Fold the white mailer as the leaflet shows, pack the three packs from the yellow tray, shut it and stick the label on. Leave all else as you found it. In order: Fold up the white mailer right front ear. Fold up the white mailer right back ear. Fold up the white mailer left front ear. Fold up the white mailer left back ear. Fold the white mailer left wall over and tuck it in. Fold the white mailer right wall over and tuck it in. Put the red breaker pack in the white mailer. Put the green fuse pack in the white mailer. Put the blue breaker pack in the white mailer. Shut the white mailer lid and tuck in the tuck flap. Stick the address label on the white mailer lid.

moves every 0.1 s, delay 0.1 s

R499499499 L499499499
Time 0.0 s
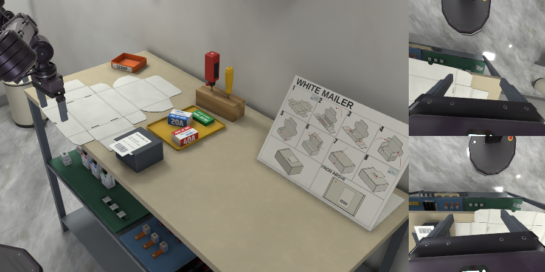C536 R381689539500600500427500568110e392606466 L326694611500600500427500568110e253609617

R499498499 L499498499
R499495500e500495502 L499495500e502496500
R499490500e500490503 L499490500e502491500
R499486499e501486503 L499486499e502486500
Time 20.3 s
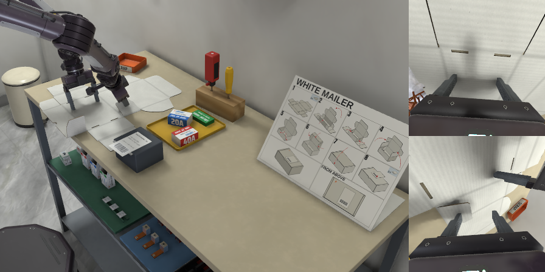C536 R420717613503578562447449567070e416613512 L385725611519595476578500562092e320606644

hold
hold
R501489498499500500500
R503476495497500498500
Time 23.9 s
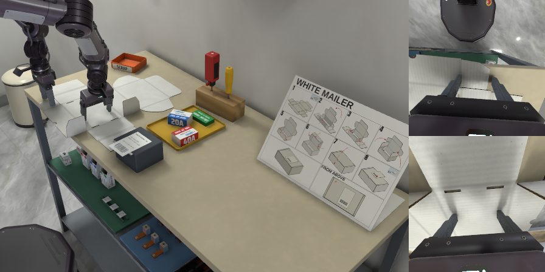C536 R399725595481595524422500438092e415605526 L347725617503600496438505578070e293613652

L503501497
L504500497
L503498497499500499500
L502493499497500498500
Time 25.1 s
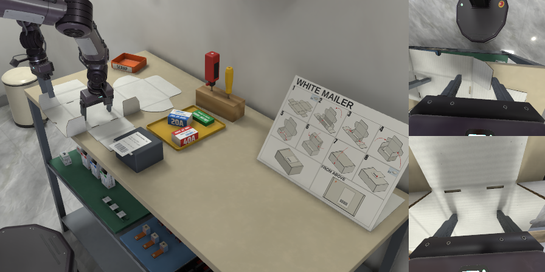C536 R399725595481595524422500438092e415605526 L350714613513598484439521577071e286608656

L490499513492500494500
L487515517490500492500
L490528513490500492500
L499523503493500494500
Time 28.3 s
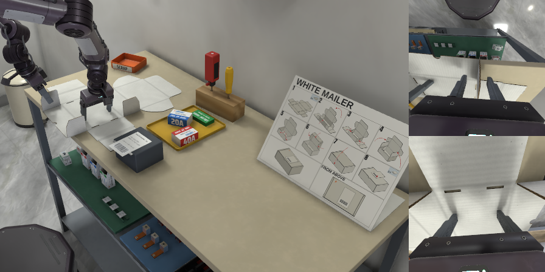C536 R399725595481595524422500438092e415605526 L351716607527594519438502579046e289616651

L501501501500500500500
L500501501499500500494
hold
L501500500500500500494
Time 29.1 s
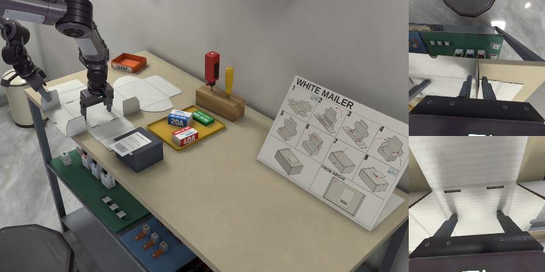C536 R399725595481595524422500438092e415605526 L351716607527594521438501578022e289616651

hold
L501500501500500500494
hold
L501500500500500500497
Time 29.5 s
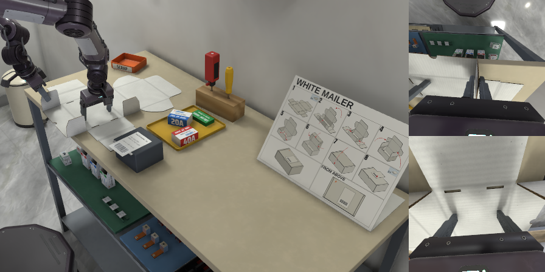C536 R399725595481595524422500438092e415605526 L351716607527594521438500578010e289616651

hold
L500500500500500501497
hold
L500500502
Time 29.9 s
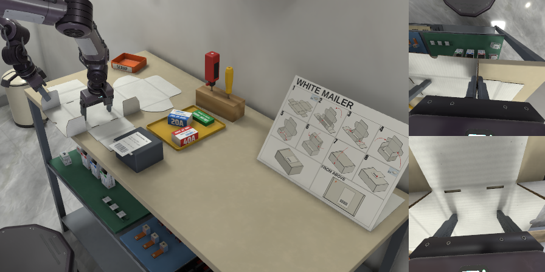C536 R399725595481595524422500438092e415605526 L351716607527594521438500578003e290617651

L503497504498500502500
L506494507497500504500
L509491509496500505504
L513489510497500504500
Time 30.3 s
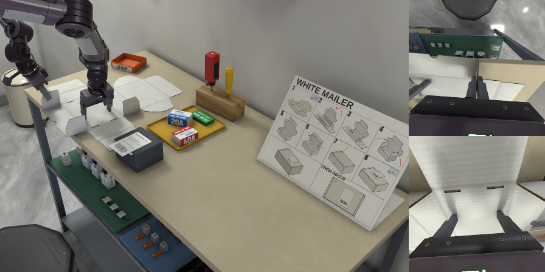C536 R399725595481595524421500439092e415605526 L352715608523596518438500578002e290617651

L516490511497499504500
R498515496 L518491512496499504500e514493501
L521494514496499504500
L523500515495498505504
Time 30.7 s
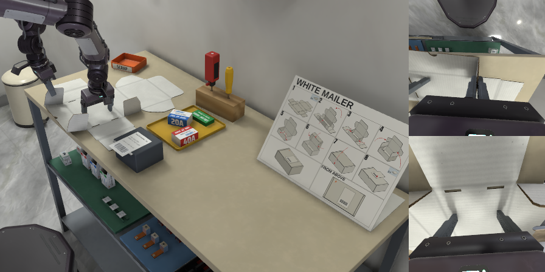C536 R399725596481595525420500440092e415605526 L356713612513599510439500579003e294615651

L524506517494498507500
L524511517494498507500
L523517516497498504500
L520520514
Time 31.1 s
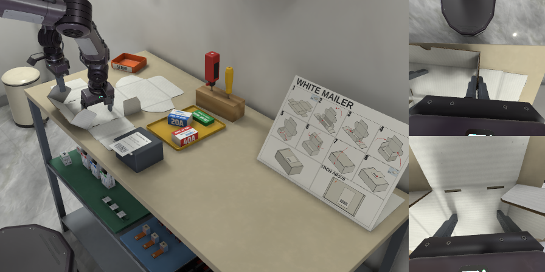C536 R399725596481595525420500440092e414605527 L364713618501600500439500579003e303614648

L515521510
L511521507
L507517504501499499500
L503511500501499499527
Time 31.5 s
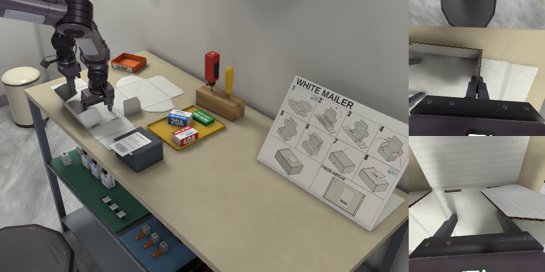C536 R399725596481595525420500440092e415605526 L371719623500600499439500579003e309616645

L497500495
L492492492
L493492492
L500495498500499500540
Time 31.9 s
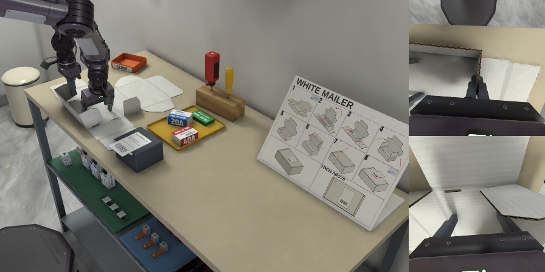C536 R399725596481595525421500439092e415605526 L370719623501600500438501579003e307616645

L519499517503499496540e507494500
L536500536506500490540e507493501
L537501547509500485530e497495504
L531502551512499482500e488497507
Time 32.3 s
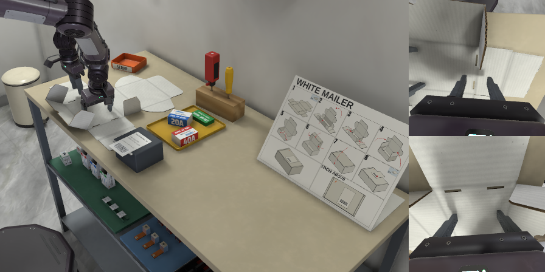C536 R399725596481595525421500439092e415605526 L377718629509600504438502578054e308615646

L524502548511499482500e485499507
L518502539509499485500e488500505
L510501522506500491500
hold
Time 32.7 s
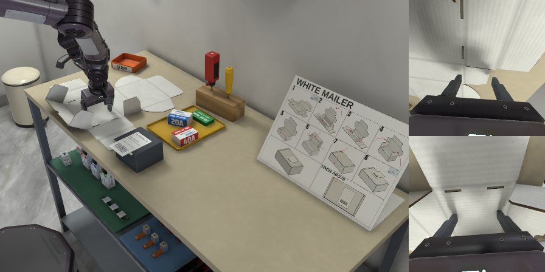C536 R399725596481595525421500439092e415605526 L389718649532593519438505578070e303614649

L501500500
hold
hold
hold
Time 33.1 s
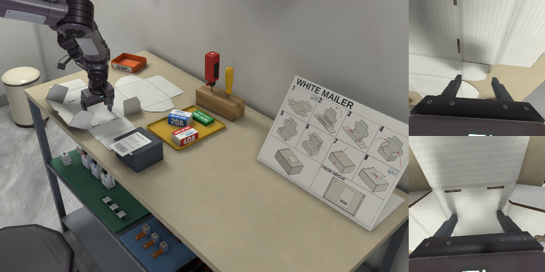C536 R399725596481595525421500439092e415605526 L390718651535591521438505578070e302614649

L501501500
L501502500
hold
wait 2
L503506501
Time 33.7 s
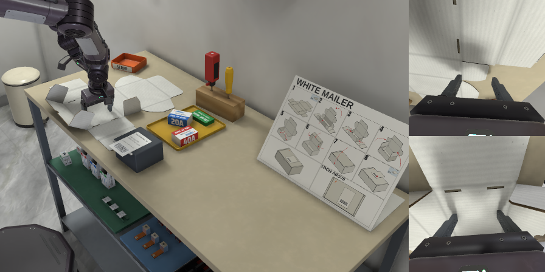C536 R399725596481595525421500439092e415605526 L390719651535591521438505578070e303614649

L505512502500501500500
L504512502
L503509502500501500500
L502508499
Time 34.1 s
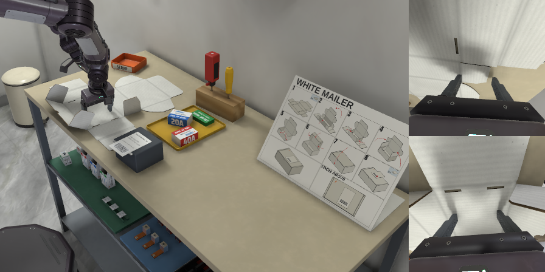C536 R399725596481595525421500439092e415605526 L391723652535591521439505579070e305616647

L502508498
L503505497
L504502496
L504502495
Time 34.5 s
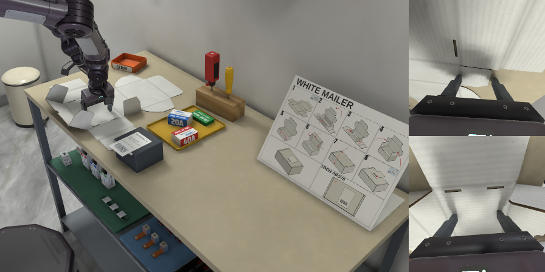C536 R399725596481595525421500439092e415605526 L392725652535591521439505579070e306617645

L504500496499501499500
L503494496497501497500
L502487498495500495500
L503483497493500494500
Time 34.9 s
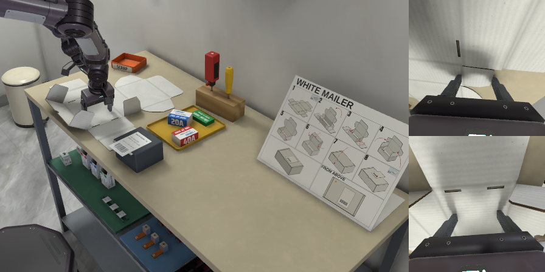C536 R399725596481595525421500439092e415605526 L393724651536591520440506579070e306617646

L504482495492500494500
L506482493493500495500e493492507
L507483492495501497500
L508486490
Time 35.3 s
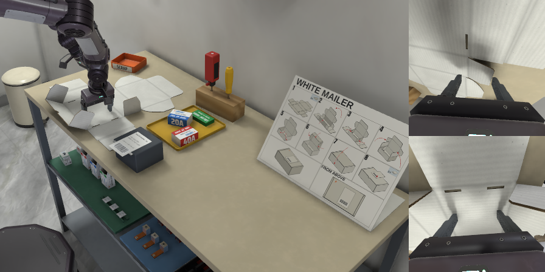C536 R399725596481595525421500439092e415605526 L393717650543590512440518578071e300614650

L507489492499500498500
L500493501496500496500
L491499512492500494500
L488515517489500492500
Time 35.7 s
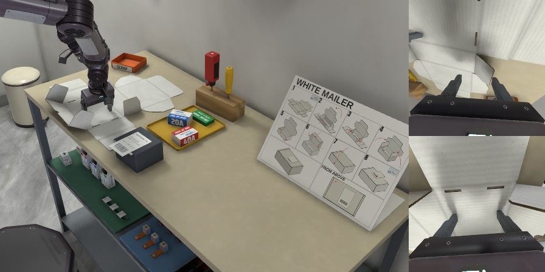C536 R399725596481595525421500439092e415605526 L394712649546588507441525577070e295612652

L490527513489500491500
L498522501492501494500
L508509491496501496500
L512493486498500498500e506499499
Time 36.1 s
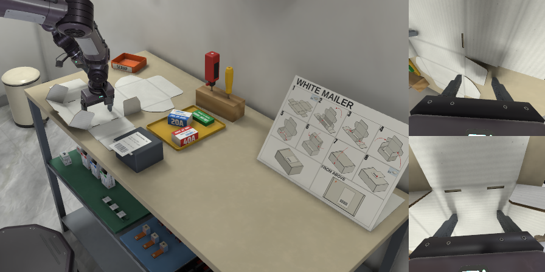C536 R399725596481595525421500439092e415605526 L391720653555584495445540573070e293617650

L510484485e503493503
L513481484e504495502
L514484482e507497500
L516487480499500499500e509499499
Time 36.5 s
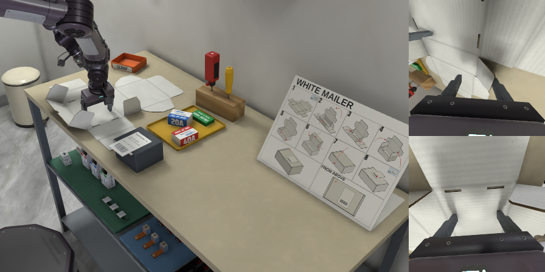C536 R399725596481595525421500439092e415605526 L395715647556583494445542572070e294615651

L517492478498500499500e511503496
L518498477497500498500e512507493
L518503478496500496500e512508492
L516510479495500496500
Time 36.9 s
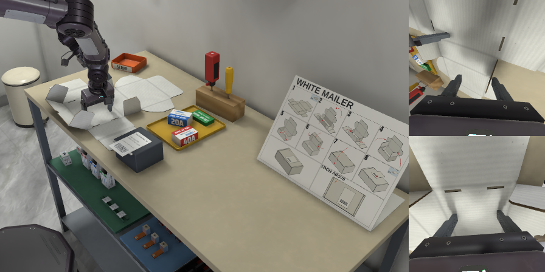C536 R399725596481595525421500439092e415605526 L404711636558581491446546571070e299617648

L514515481496500497500
L511516485
L508514490499500499500
L504508495
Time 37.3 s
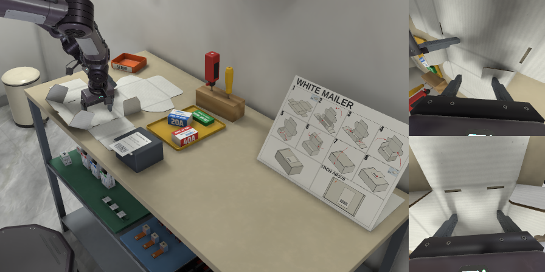C536 R399725596481595525421500439092e415605526 L409717629561578487448551568070e304622643

hold
L501502499
hold
hold
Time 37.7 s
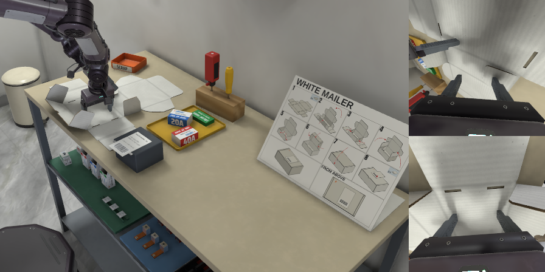C536 R399725596481595525421500439092e415605526 L409718629561578488448551568070e304622643

L495491506503500503494
L490482514508500506500
L488487521511500508494
L487499520512500509500
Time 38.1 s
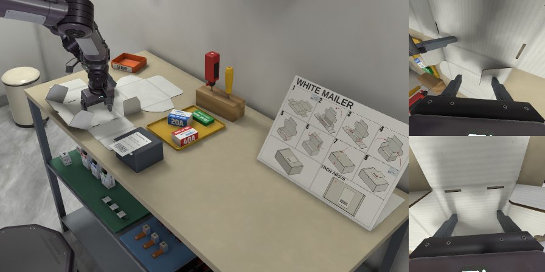C536 R399725596481595525421500439092e415605526 L406713634555583496445540573070e303618646

L489505519512500510500e512491500
L492505518512500510494e516492498
L494504517513500510500e518494495
L495504516513500510494
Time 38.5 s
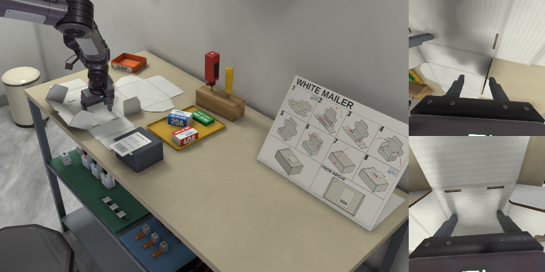C536 R399725596481595525421500439092e415605526 L402715641544589510441520578058e306615646

L498502513511500509500
L498502511509500507494
L499501506505500504500
L499500502502500502494
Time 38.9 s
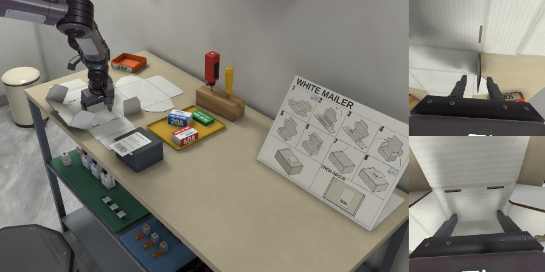C536 R399725596481595525421500439092e415605526 L401716646533591524440500580046e314614643

L500500500
L500500500500500500494
hold
L501500500499499500494
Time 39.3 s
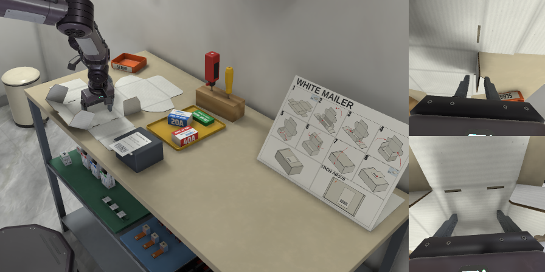C536 R399725596481595525421500439092e415605526 L401716647533591525440500580034e314614643

hold
L500501500500500500494
hold
L499500500500500500494
